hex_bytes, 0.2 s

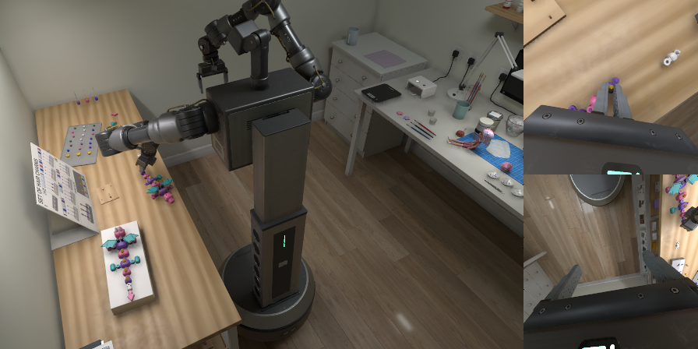R -223 883 1549, 0 100 0, -89 0 -45, 110. L -600 1263 1411, -42 90 13, 30 0 95, 11. Base. Camera 1299, 0 68 73, 100 0 0

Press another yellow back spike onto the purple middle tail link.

8008008008008008000008057FF7E7800800800FF5800800800
